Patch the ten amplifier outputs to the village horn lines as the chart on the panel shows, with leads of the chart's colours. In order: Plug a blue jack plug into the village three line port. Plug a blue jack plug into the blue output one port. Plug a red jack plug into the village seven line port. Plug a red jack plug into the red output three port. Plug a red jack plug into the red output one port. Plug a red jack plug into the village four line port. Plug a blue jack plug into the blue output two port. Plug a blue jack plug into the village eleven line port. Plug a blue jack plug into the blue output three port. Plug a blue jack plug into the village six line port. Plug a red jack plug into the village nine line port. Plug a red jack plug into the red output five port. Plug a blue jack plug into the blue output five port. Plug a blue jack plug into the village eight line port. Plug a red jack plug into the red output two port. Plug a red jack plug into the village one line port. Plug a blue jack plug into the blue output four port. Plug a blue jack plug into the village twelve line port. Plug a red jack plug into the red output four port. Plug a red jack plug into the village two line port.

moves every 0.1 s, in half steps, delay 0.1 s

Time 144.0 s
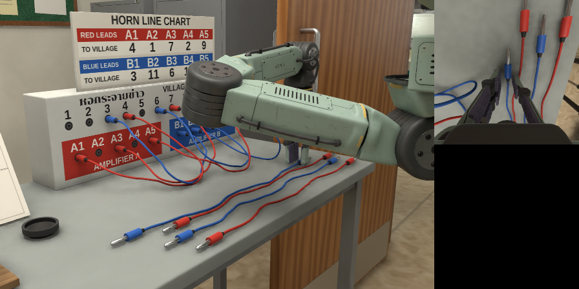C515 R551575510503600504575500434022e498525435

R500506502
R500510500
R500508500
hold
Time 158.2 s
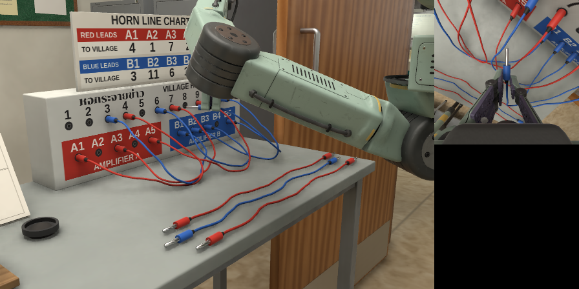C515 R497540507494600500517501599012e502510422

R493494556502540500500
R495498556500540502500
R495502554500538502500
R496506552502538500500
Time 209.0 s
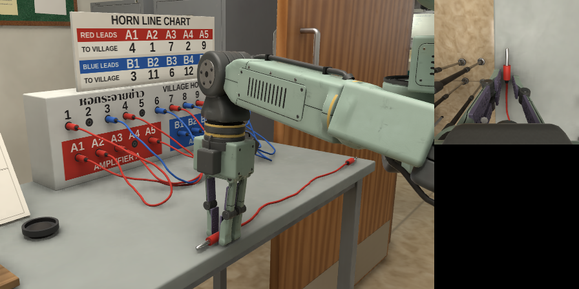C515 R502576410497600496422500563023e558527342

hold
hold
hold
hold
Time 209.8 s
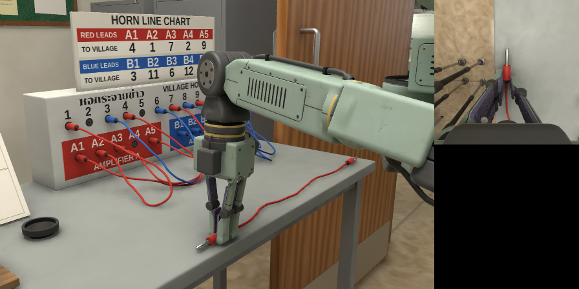C515 R502576410497600496422500563012e558527342

R502476509500502500500
R502452519500506500500
R494442544499520498500
R482450566495532495500
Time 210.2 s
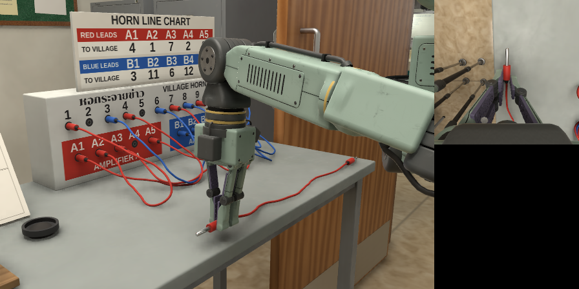C515 R502570413496600496424500565012e557524343

R475456578493538494500
R472460580493540494500e413460561
R473464578495540497500
R473464578495540497500
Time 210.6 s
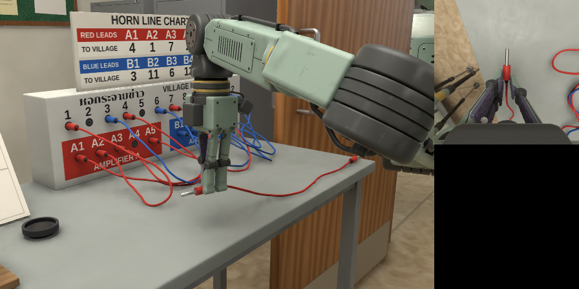C515 R497562427499600492442506581012e540517353

R475464578494540499500
R473464576492540498500
R473464578492540498500e442472579
R473468578492538498500e448474578
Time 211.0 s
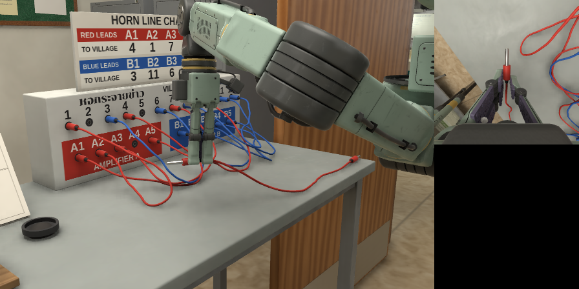C515 R491553445498599487471512595012e525511368

R473468578494540501500e454478579
R472468580494540501500
R473470576493540502500
R473472576493540502500
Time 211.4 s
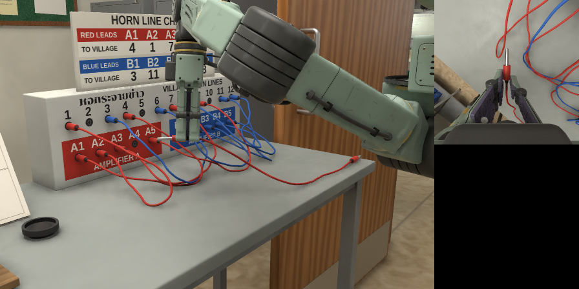C515 R485547461495598483498517599012e515507385

R472474580493540502500
R473478578493538502500e478486581
R472480580493540504500e482486582
R471484577493542504500e485490579
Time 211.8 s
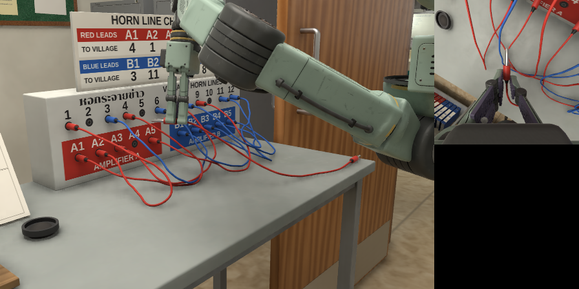C515 R479541477489597480526523594012e508505402

R471492577493542504500e486498575
R471498577494540507500e489502571
R471514575494538507500e491508564
R470530565497536505500e490516551
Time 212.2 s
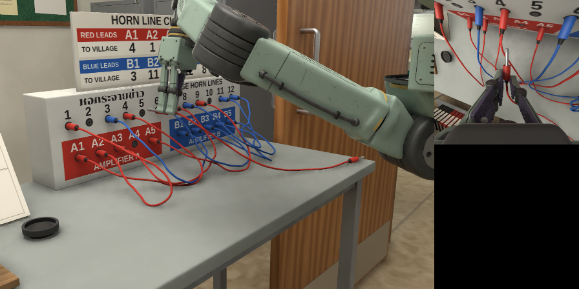C515 R474540491482596479548528583012e505504418

R467560535497524503500e487528521
R468580505
R474584490501502502500
R478576489
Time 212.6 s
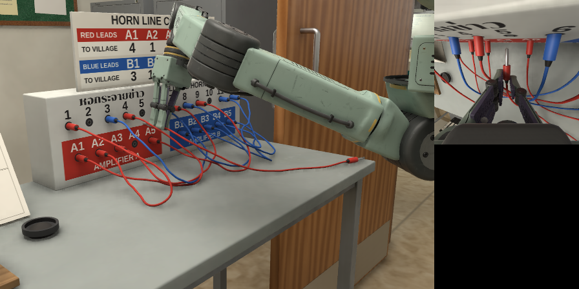C515 R467552499476595480561531573012e503509425

R484554490
R490536491
R495516497
hold
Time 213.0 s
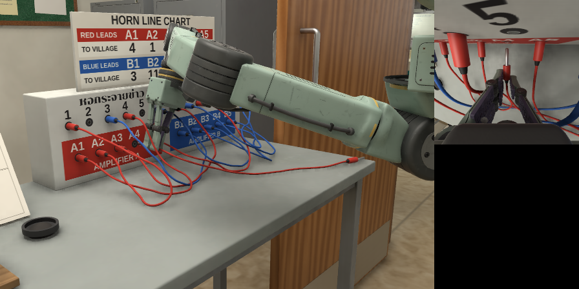C515 R464562497475595480561531573012e500515421

hold
hold
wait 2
R494498507500502498500
R487498513e500496516
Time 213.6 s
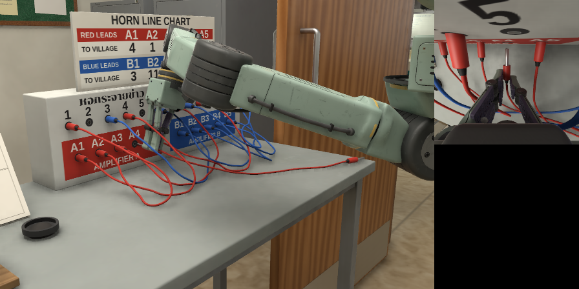C515 R464563497475595481561531573012e500516421

R484500515501502502500
R487500511506504508500
R490502508513508515500
R492500508518510519500
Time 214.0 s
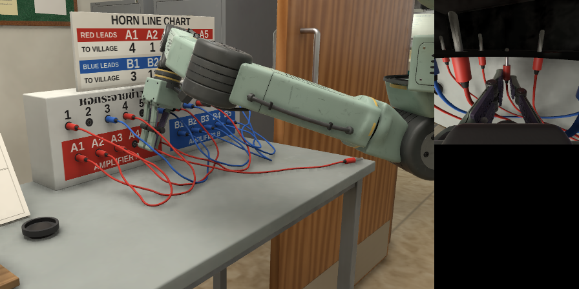C515 R461563499472595484562531573012e500515423

R488500514515508516500
R483498521510506511500
R477498525506504508500
R475498525e501496515
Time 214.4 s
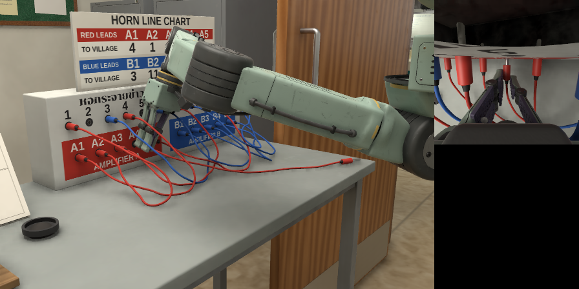C515 R459563501464593491562531572012e500516418

R480498522e502494511
R491498512503502503500e499502504
Re498504500
hold
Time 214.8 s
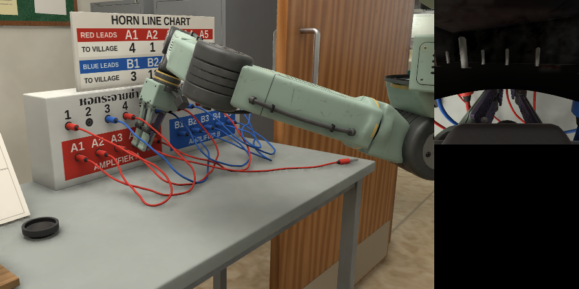C515 R457563503463593492562531572012e500516420

hold
R497498505
R501498502503502503510
R504498501503502503500
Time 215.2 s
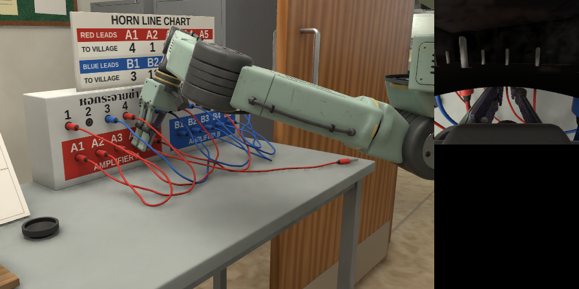C515 R457563503463592492562531572012e500516420

hold
hold
R502498500
R507476504
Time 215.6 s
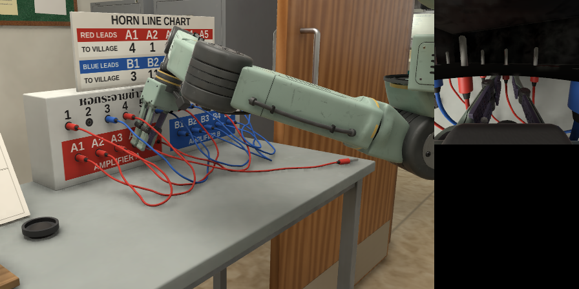C515 R457563503462592494562531572022e500516419

R517450506
R524428510e513462513
R531418509500502500500e518456512
R548418505500508498500e518456502
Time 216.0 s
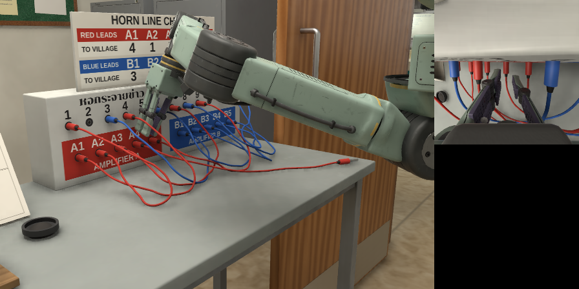C515 R460554504462592494562531572022e501512420

R566428498501516496516e515466487
R582448491501528494500e514476468
R592470487499536494500
R594484486500538492500
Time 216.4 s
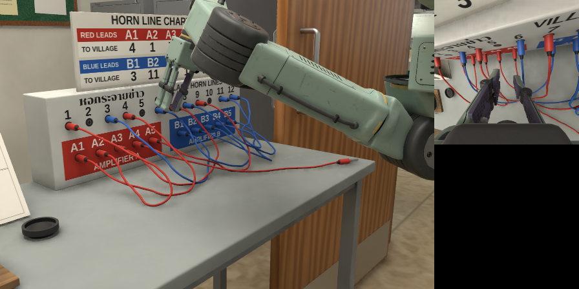C515 R475539504463593500573528563030e505505418

R593490490500538492500
R588494493498540491500
R588500494498540491500e498510483
R583506497498540491500e496512491
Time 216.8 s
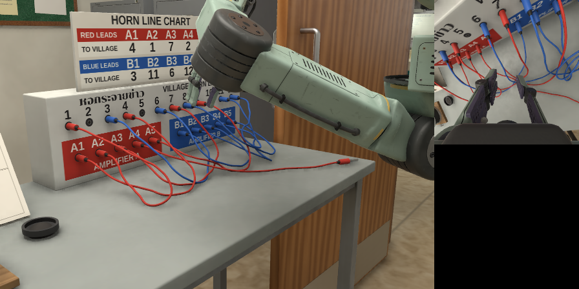C515 R494537502469595509588525540038e505506411

R580510501496540491500e492516498
R575512506496540491500e490520506
R572516507496540491500e489522512
R570520509496540491500e488522516
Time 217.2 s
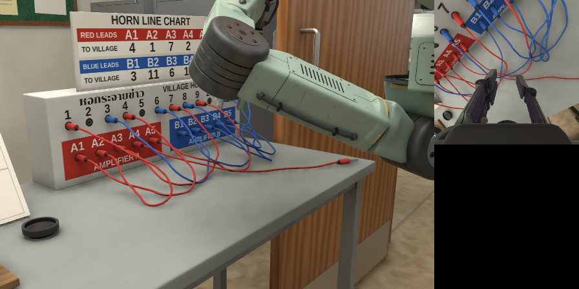C515 R510538503477596515597521513038e504509410

R571524511496540491500
R569524513496540493500
R567522512495540495500
R567522512495540495500
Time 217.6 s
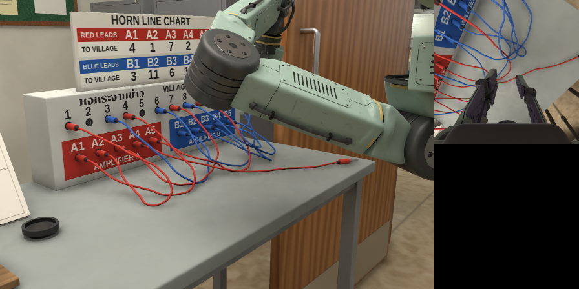C515 R525543505487598517598516485038e502513414

R568522510493540494500
R569524511493540494500e493514539
R566524510493540494500e495510538
R570526509493540494500
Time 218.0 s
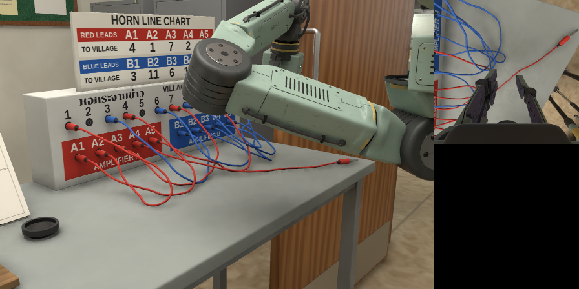C515 R537547507494599516591512461038e500517422

R570526509493540496500
R568526508495540497500
R570528507493540496500
R570528507492538498500
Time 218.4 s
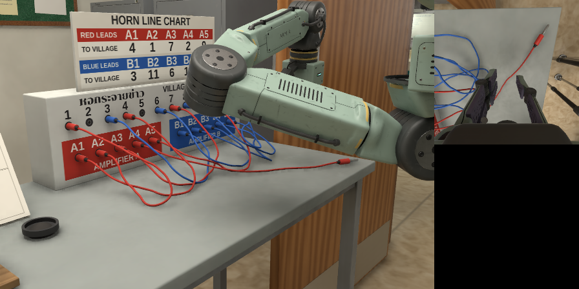C515 R553553509501599512574507433038e499519432

R573528505492540498500
R571530505494540499500e512506562
R569532502494538499500
R561534502494532501500
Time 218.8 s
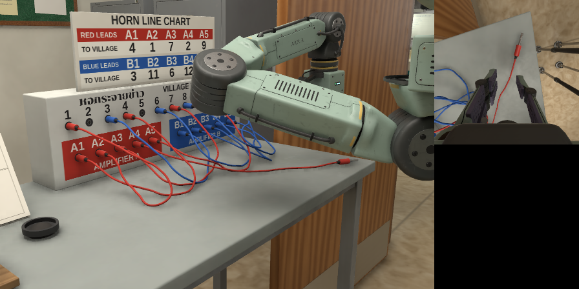C515 R567559510504600505552502415038e500521446

R547536501496526501500
R529534501498516500500
R513526499
R504514499
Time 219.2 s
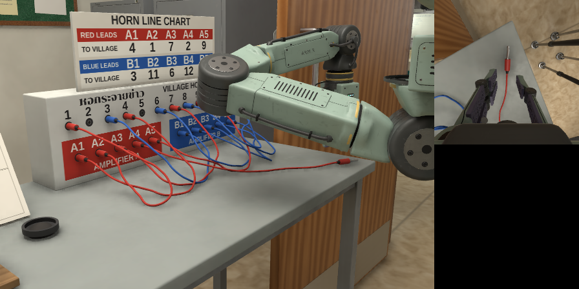C515 R576565510504600502539500408038e503523456

R502506500
hold
hold
R502516500500504500484
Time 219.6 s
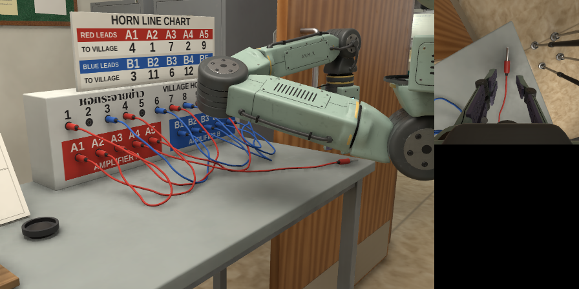C515 R576567510505600502538500408038e502525456

R503532503500508500500
R503544503e497518503
R500540500
R500526498
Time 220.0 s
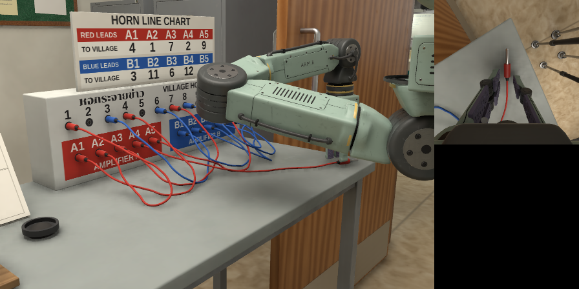C515 R577574511505600501535500406023e502527457

hold
hold
R500500500500500500478
hold
hold
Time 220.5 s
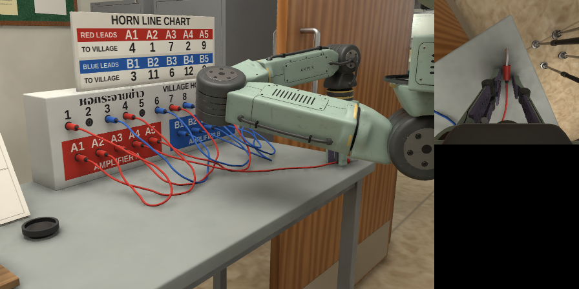C515 R577576511505600502535500406022e502529456

hold
hold
hold
hold
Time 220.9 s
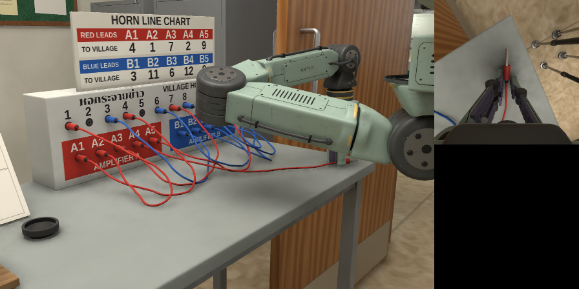C515 R577576511505600502535500406013e502529456

hold
hold
hold
R490476498500498500500
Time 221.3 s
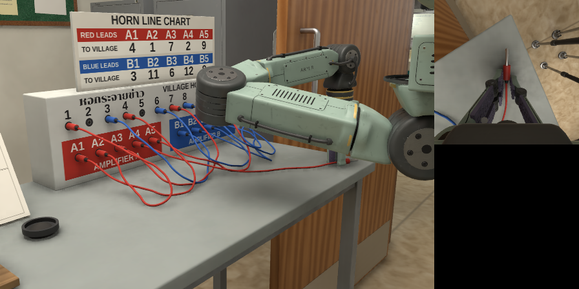C515 R577576511505600502535500406012e502529456

R479454493500494500500
R452446486500482500500
R429452479500470500500e483484426
R415458475500462500500e482486411
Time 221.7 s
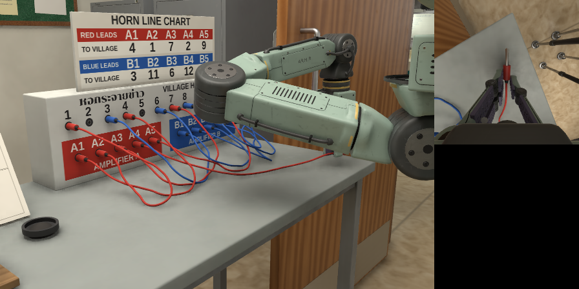C515 R572569509505600502540500409012e501526452

R413462475500460500500e491466401
R413466475498460500500e500454399
R412466474500460500500e505464404
R415470475500462500500e504486423
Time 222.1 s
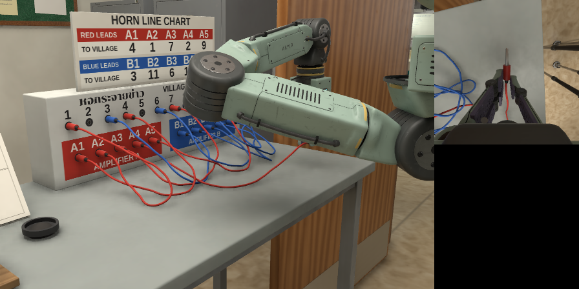C515 R554561504505600503564500423012e499520431

R413472475500460502500e504494431
R413472475500460502500e507492438
R415474475500460502500e509492445
R412474474500460500500e513490448
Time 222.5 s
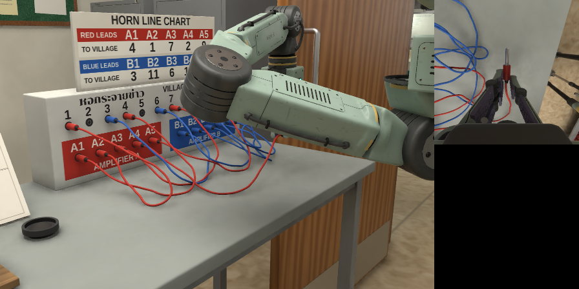C515 R539555499504600505581500441012e500519416

R412476474500460500500e512492449
R413478475500462500500e512490458
R415478475500462502500
R413478475500460502500
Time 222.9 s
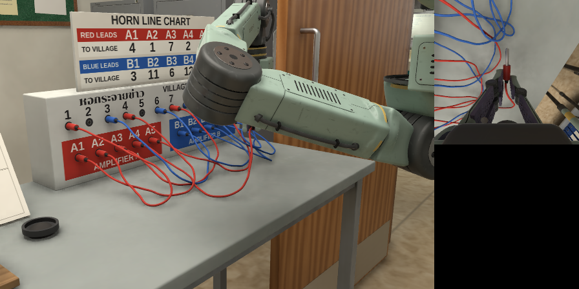C515 R519550493503600506595499469012e502517405

R413478475500460502500
R415478475500460502500e513484479
R415478475500460502500e512482482
R415480475500460502500e511482488
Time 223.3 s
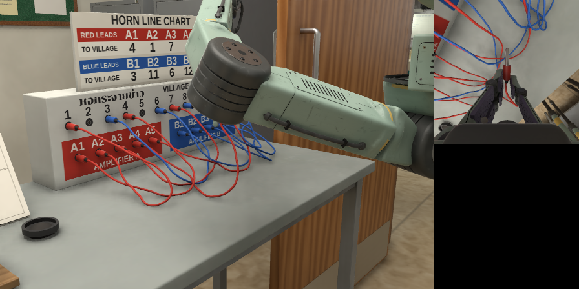C515 R501545488501600506600499498012e504515400

R412482474500460500500e508486492
R412484474500460500500e507488496
R413486475500462502500e504488501
R415488475500462502500e503488505
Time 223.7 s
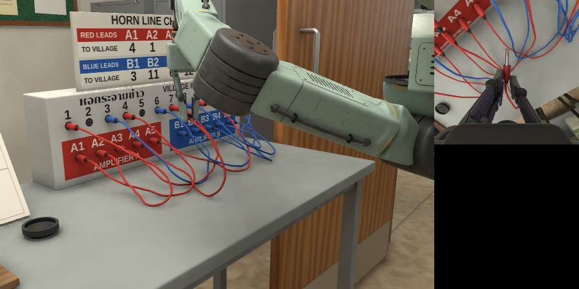C515 R483541482500600506596499526012e506513398

R413490475500460502500
R415494477500460502500
R413496477500460502500
R415500477500462502500e497494520
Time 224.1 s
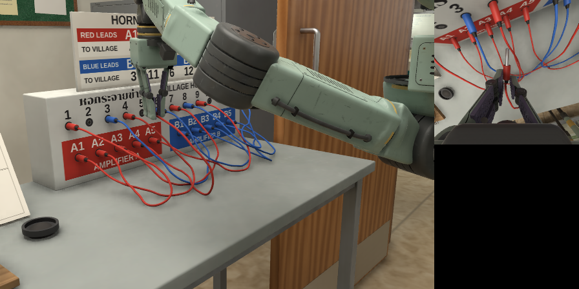C515 R465539477498600505585499552012e506511400

R417504478501464502500e495496521
R430514485500470502500e492504523
R442524494500476502500e490510522
R462528503500486502500
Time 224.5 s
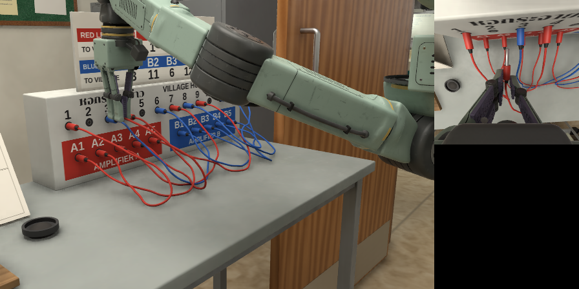C515 R449540472497600504570499572012e505511405

R480524505
R493514504
hold
hold
